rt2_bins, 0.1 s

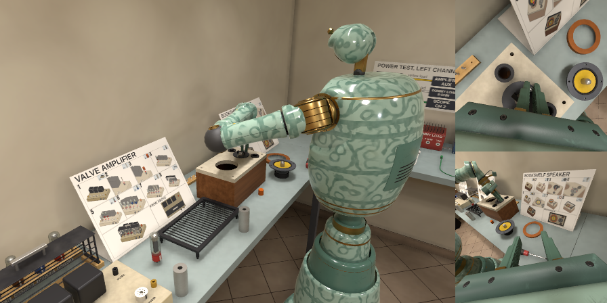R 409 -382 266, 46 77 -43, 86 -51 2, 40. L 479 137 160, 27 -23 -94, -64 -76 0, 8. Base. Camera -531 1053 735, 71 -58 -40, -63 -78 0

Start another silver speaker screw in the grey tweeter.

0 128 128 128 128 128 128 162 128 129 128 128 128 128 202 128 128 128
